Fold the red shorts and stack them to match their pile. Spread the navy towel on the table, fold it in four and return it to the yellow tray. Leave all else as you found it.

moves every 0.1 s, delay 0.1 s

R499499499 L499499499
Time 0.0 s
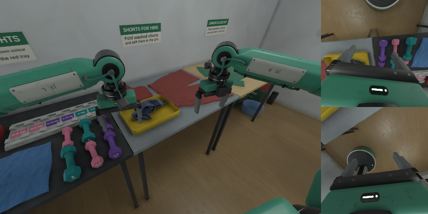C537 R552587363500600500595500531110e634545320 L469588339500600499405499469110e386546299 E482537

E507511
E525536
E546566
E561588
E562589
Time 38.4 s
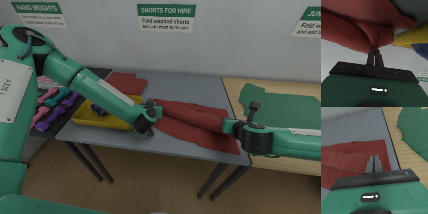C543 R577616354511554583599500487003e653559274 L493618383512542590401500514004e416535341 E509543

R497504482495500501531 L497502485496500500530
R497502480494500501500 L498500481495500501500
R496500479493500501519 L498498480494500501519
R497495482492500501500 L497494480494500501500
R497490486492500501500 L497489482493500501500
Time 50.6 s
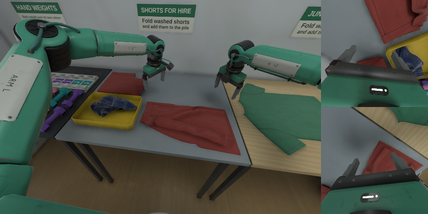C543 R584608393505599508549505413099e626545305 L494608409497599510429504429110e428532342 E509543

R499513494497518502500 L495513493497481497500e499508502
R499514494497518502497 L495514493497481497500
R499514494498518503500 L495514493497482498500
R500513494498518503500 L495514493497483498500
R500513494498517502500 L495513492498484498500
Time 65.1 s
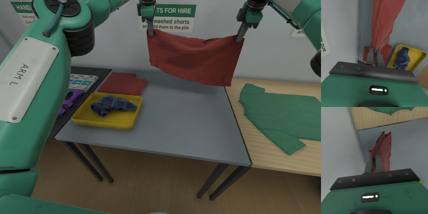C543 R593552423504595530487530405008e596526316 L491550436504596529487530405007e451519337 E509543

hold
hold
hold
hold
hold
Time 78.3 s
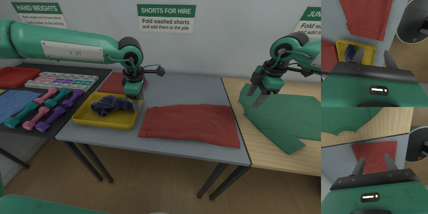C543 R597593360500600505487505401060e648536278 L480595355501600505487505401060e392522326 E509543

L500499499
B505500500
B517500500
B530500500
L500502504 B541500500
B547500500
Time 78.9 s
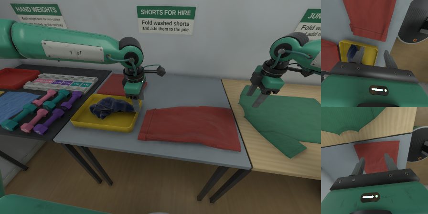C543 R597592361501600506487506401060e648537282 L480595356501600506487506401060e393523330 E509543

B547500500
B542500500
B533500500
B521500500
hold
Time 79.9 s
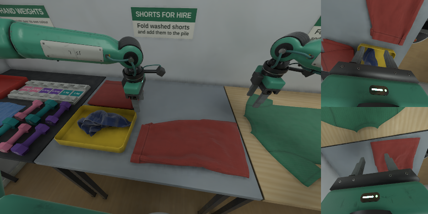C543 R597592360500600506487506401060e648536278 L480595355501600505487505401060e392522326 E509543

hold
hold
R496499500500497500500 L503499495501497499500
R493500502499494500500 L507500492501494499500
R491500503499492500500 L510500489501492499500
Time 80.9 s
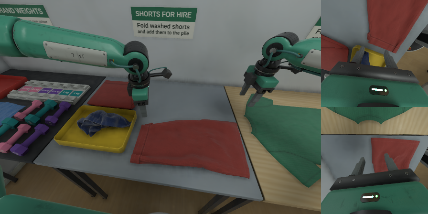C543 R591594362500600504505504400060e645537282 L487596349503600509505508400060e396520327 E509543

R486503504499486500500 L516502483502487497500
R485504504499486500500 L517503483502486497500e518490503
R484505503499486500500 L518503483502485497500
R484506503499485500500 L518504482502485497500
R483506503498484500500 L519505483503484497500
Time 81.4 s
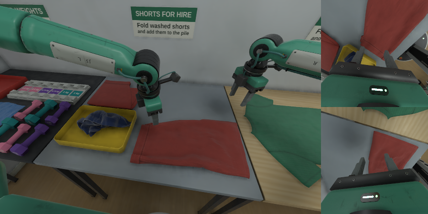C543 R583596364499600501530501405060e641537288 L496598340504599513530511405060e405514328 E509543

R483507504498483500500e488502515 L519506483503484497500
R483508503499483500500e488501514 L520506484503483497500
R482508503499483501500 L521507484502483497500
R482509502499483501500 L521507485502483496500
R482509503499483500500 L521508487503483496500
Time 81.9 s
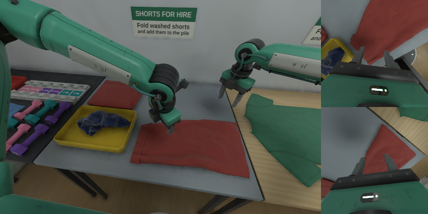C543 R574601366499600498558499418060e635539295 L507601332504598520558514419060e420510330 E509543

R482509503499483500500 L521508488503483497500
R483509502498484500500 L522508489503484497500e536495501
R483510501499485501500 L522509490502485496500e533497501
R482511500499486501500 L521510490502486495500
R482512499499486501500 L520511491503487495500
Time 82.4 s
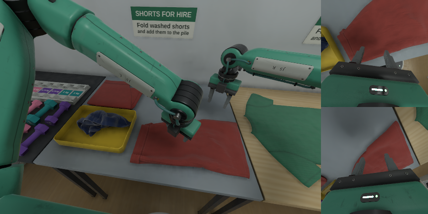C543 R565606368499600495580498440060e629542302 L518606326503597526580513441060e438507331 E509543

R483513498499486501500 L519513492503488495500
R484514498499487501500 L518514492502488495500
R484514497500488501500 L517514492502488495500
R484515496500489501500 L517514493502489495500
R485514496499489501500 L516514494502490496500
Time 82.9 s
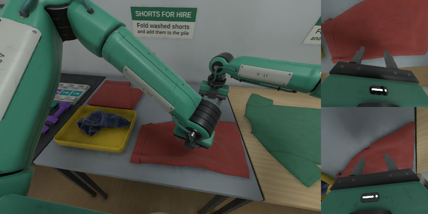C543 R556614367499600493592498461060e624546307 L529613322505595531592508462060e454509332 E509543

R486513496499490501500 L514513494502490497500
R487513496499491501500 L512513495502491497500
R488512496500491500500 L511512495502492496500e520507498
R489510497500492500500 L510511495502493497500
R490509496500493501500e493502505 L509509496501493497500
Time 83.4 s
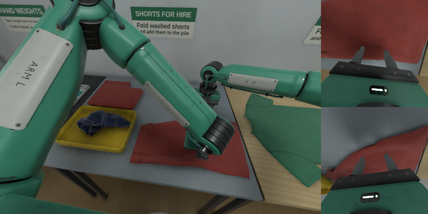C543 R550621366498600491597499477060e621551310 L536620319505594535597503477060e467513331 E509543

R492508497500494501500e495504504 L507508497501494498500
R494504498e496504503 L503504498
L501501498500499499500
hold
hold
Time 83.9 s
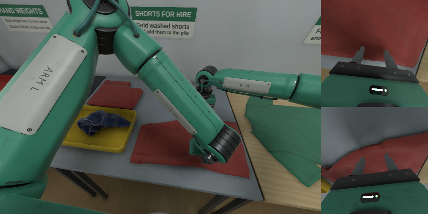C543 R546625365499600491599500487060e619552312 L540624318504593537599500487060e472516330 E509543

hold
hold
R499502499 L498502499
R499506498500500500504 L498506498500500500504
R499509497 L499510497
R499511497 L499511497
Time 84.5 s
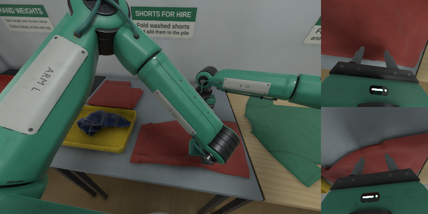C543 R546626364498600491599500487064e619552312 L540626318505593537599500487064e472517331 E509543

R499512497 L499512497
R498513497500500500504 L498513497500500500505
R498513497 L498513497
R499512497 L498512497
R499509498 L499509497
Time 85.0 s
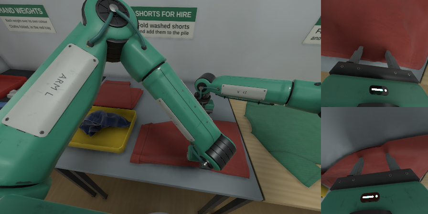C543 R546633363498600490599501487068e619556312 L540633316505593537599500487069e476521332 E509543

R499507498 L499507498
R499506498 L499506499
R499505499500500499503 L499505499e499510505
R499503500 L499503499e495513508
R499503499 L498503499e494514508
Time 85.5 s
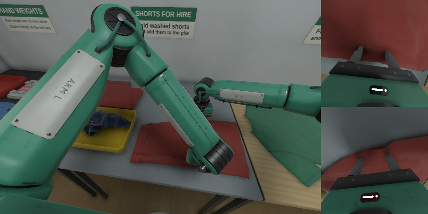C543 R546638363499600491599500487071e618558313 L540637316505593537599500487069e477525333 E509543

R499503499500500500497 Le496510505
R499502499500500501491 L499503499500500500494
hold
hold
hold
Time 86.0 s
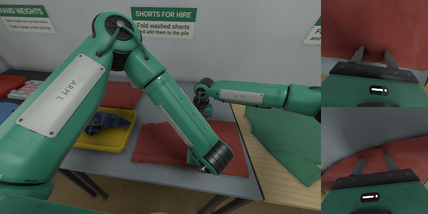C543 R546638363499600491599500487062e619558313 L540637316505593537599500487063e476528335 E509543

R499503499499500500493 L499503499499500500492
hold
R499502499500500500493 L499503500500500500492
hold
R499503499500500501493 L499503499500500499493
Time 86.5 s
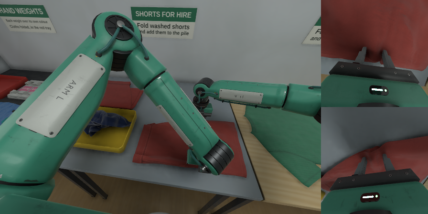C543 R546638363499600491599499487049e618558313 L540637316504593537599501487048e476528335 E509543

hold
R499502499500500500492 L499503500499500500492
hold
R499503499499500500493 L499503500500500500493
hold
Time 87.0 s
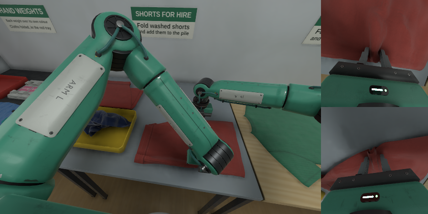C543 R546638363499600491599500487034e619558313 L540637316505593537599500487034e476528335 E509543

R499502499500500501492 L499503499500500500492
hold
R499503499500500500493 L499503500499500500492
hold
R499503500500500500493 L499503500500500500492
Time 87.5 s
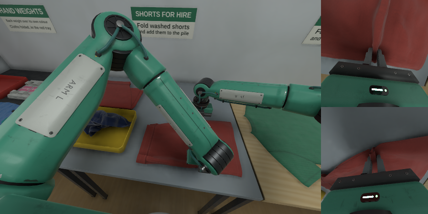C543 R546638363499600491599500487015e619559313 L540637316505593537599500487015e476528335 E509543

hold
R499503499500500500495 L500503499500500500495
R499503499500500500495 L500503499499500500495
hold
hold
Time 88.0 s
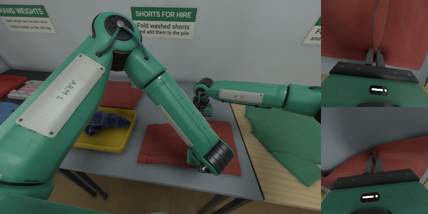C543 R546638363499600491599500487008e619559313 L540637316504593537599500488008e476528335 E509543

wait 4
R500496500 L499497499
R500489500 L499491499
R499483501 L499485499
R499479501 L499480499
R499477502 L499477499
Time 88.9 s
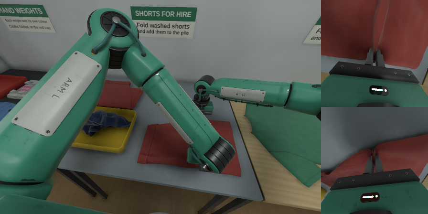C543 R546634363499600491599500487007e619557312 L539633316504593537599500488008e474526334 E509543

R500476503e497487501 L499476499
R500474503 L499474500
R500473503 L499473501500501500500
R500472504500500500500 L499473501e488484496
R500472504 L498472502500501500500
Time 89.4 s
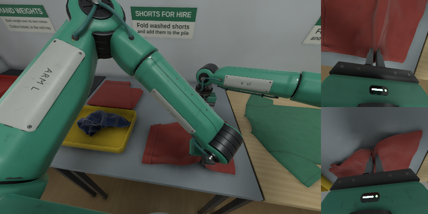C543 R546623364499600490599500487007e619550311 L540622316505593537599500487008e469518333 E509543

R501471505500502500500 L498472502500502500500
R501472505500503500500 L496473503500503500500
R502474506500503500500 L495474504500503500500
R502476506501504500500 L495476504500504500500
R502478505501504499500 L496479503500504500500
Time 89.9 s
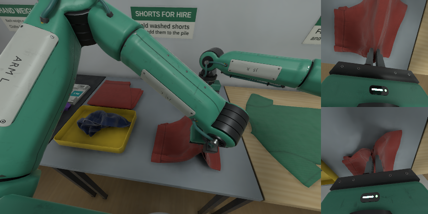C543 R547608367498599490599500484007e618544311 L539607319506593537599500484008e461511331 E509543

R502480505500503499500 L496481503500504500500
R501484504500503500500 L496483502500503500500
R501487504501503500500 L496487502500503500500
R501492503 L497492500
hold
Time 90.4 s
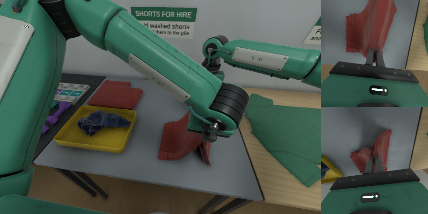C543 R548599369498599490597500478007e618540310 L537598322508593537597500478008e453507330 E509543

hold
hold
hold
hold
hold
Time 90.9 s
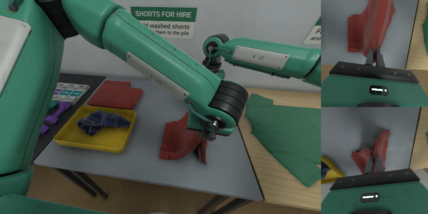C543 R548598369498599490597500477007e618540310 L537597322508593537597500477008e453507330 E509543

hold
hold
hold
hold
R501493503500502500500 L498494501500501500500e495498499
R502488506501503500500e496493501 L497489504500503500500e490496499
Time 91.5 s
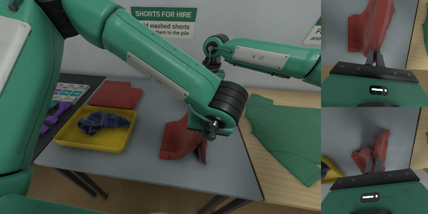C543 R548598369498599490597500477007e618540310 L537597322508593537597500477008e453507330 E509543

R503485507501504500500 L496485506500504500500
R503484507501504499500 L495484507500504500500
R504483509501505499500 L494484508500505500500
R503482510501505500500 L494483509500506500500
R504481510501506500500 L493481510500506500500
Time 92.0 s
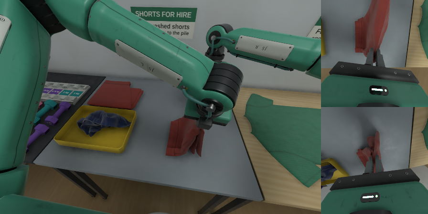C543 R550590373497600491595500470007e617536310 L535589327511593536595500470008e446505330 E509543

R505480510501507500500 L493480511500507500500
R505480510501507500500 L492480512501507500500
R504480511501508500500 L491480513501507500500
R505480512502509499500 L491480514501508500500
R505481512502509499500 L490480516501509500500
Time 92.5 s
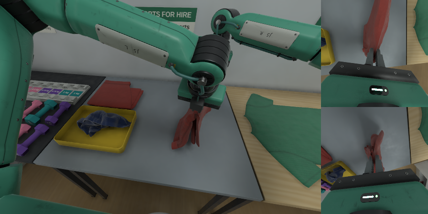C543 R552580378495600492591501458007e614533310 L532580334516592535591500459008e436505330 E509543

R505482512502509500500 L489482517501510500500
R505483512502510500500 L489483517501510501500
R505484512502511500500 L488484518501511501500
R505485511502511499500 L487485520502511500500e478507500
R505486512502512499500 L486485522502512500500e477509500
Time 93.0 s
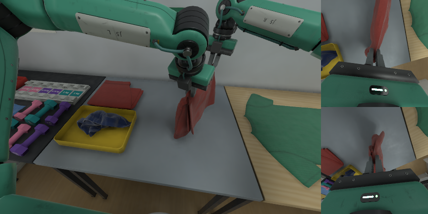C543 R555572384494600495582502443007e612529310 L527571345522592534582502443008e424508330 E509543

R504486512503513500500 L485486522502513501500e478510500
R504487511503513500500 L484487524502513501500
R503487511503514500500 L483487525503513501500
R502488511503514500500e492493501 L482487526503514501500
R501489510504514500500e493493501 L482488526503514501500
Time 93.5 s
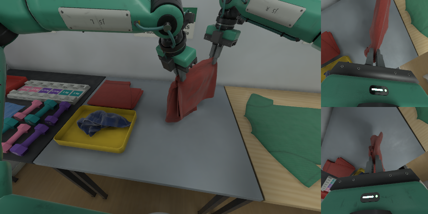C543 R556565390493600500567505426007e608526311 L520564358529590532567505426008e412512330 E509543

R501490509504515500500e494495500 L482489527504514501500
R501491509504515501500e494496501 L482491527504514501500
R500492509504515501500 L483492527504514502500
R499493508504514500500 L483492527504514502500
R499495507504514500500 L483493527504513502500
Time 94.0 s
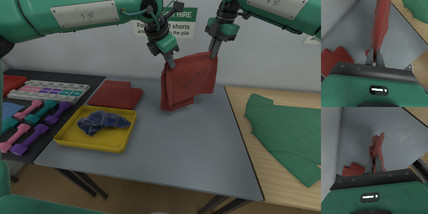C543 R555561395492599507548510413007e606522310 L513560372535589529548510413008e404519330 E509543

R499495507504514501500 L484494526504513502500
R498495506504513501500 L485495525504512502500
R498496506504513501500 L485495525504512502500
R497496505504512501500 L485496524503512502500
R497496505504512501500 L486496524503511503500
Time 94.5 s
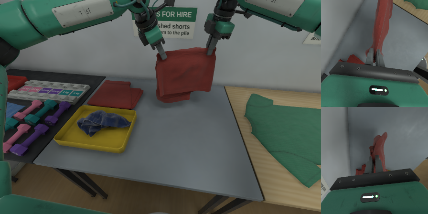C543 R552559398492598516524517405007e605521310 L505558387539588526524517404008e401525332 E509543

R497497505504511501500 L486496523504510503500
R497497504504511501500 L487497521504510503500
R496497503503511501500 L487497520504509502500
R496497503503510501500 L488497519504509502500
R496498503503509501500 L488498518504508503500
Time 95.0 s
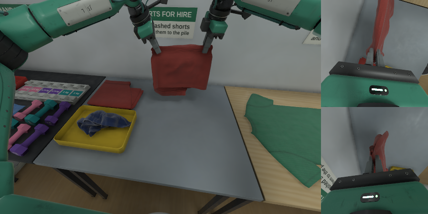C543 R548558401492597523505523403007e603519310 L500557398541588524505524403008e403529334 E509543

R497498503503508501500 L489498517503507503500
R497498502503508501500 L490498516503507503500
R498498502503508501500 L490498515503507502500e506502503
R498498502503507501500 L491498513503506502500e506500502
R499499501502506500500 L491498511503504502500
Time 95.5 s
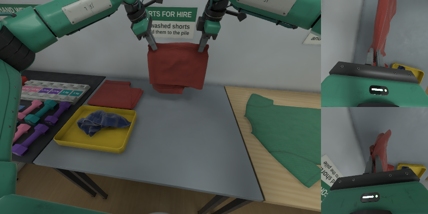C543 R544557403493595529492528404007e602518310 L497556407541588522491528404008e405530335 E509543

R501499500501504500500 L493499507502502502500
hold
hold
hold
hold
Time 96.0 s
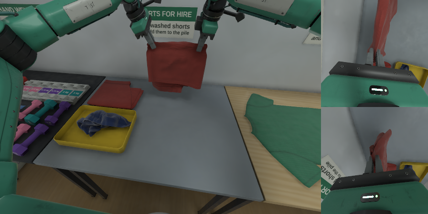C543 R543557403493595530488529405007e601518310 L496556409541588522488530405008e406530335 E509543

B501505500
B502514500
B503524500
B505534501
B506544501
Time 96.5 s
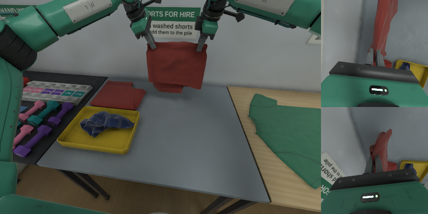C543 R543557403493595530488529405007e602518310 L495556409541589522487530405008e407530335 E509543

B507552501
B508558501
B509563501
B510566501
B510568501
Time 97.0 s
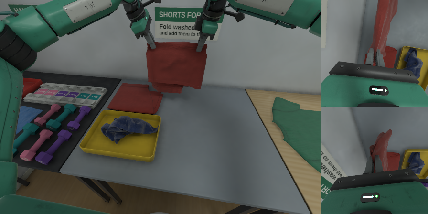C543 R543557403493595530488529405007e604518309 L496556409541588522488530405008e409530335 E509543

B510568502
B509566501
B508562501
R506499498 B508557501
B507550501
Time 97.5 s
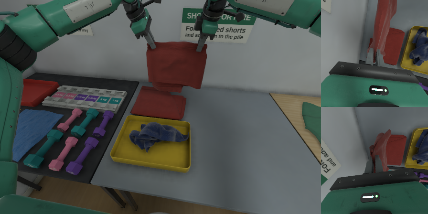C543 R543557403493595530488529405007e602518310 L496556409541588522488530405008e407530335 E509543

B506542501
B505533501
B504523501
B502512500
hold
